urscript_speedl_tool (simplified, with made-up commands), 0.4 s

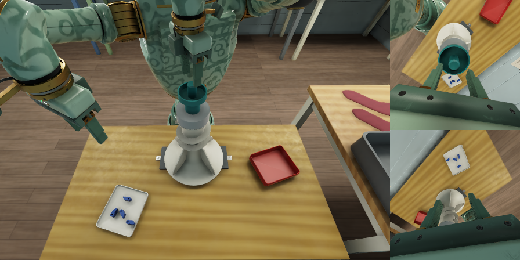R -225 313 226, 0 100 1, -88 -1 47, 58. L -11 311 405, 2 100 0, 50 -1 -87, 52. Base. Camera 794, -1 81 59, 100 1 0

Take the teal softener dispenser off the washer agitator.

right: speedl(in_tool([0.000, 0.000, 0.000, 0.00, 0.00, 0.00]), a=5)
right: rq_move(120)
left: speedl(in_tool([-0.001, -0.003, 0.026, 0.00, 0.00, 0.00]), a=5)
left: rq_move(135)
set_base([0.000, 0.000, 0.000])
